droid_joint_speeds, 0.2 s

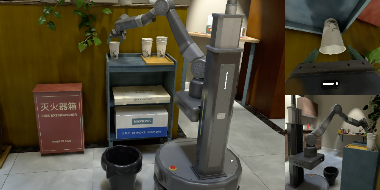R joints -45 47 57 -24 42 38, 674 453 893, 60 22 -77, -35 94 0, 96. Torso joints 261. Base. Camera -1381 715 1229, 91 -22 -35, -22 -97 3

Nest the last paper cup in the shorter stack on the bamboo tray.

[0.00, 0.01, -0.01, 0.00, 0.00, 0.00, 0.32, 0.000, 0.000, 0.000, 0.00]
